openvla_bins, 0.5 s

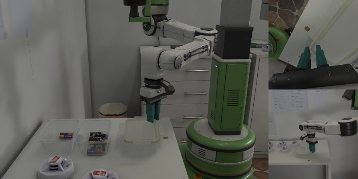R 70 104 1003, 1 95 31, -70 23 -68, 19. Camera 478, -1 -95 -31

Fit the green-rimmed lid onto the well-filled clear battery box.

54 108 122 128 128 128 0
